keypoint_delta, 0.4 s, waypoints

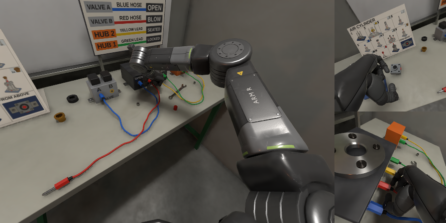R -48 398 601, -22 95 23, 78 3 63, 10, tips 18 29 107, 18 65 107, 7 43 73, -10 40 65, -21 39 59. L -427 193 22, 23 95 21, 68 0 -74, 17, tips 17 -25 106, 17 -70 108, 7 -43 74, -10 -40 66, -22 -39 60. Base. Head -33 36. Camera 431, 7 70 71, 99 -10 0

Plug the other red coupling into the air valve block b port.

R522431469505501500512499506t500500499i499501501m500501500r500500501l500500501 L500500501503500496497500503t499500500i500500499m500500500r500501499l500500500 B500500499 E501500
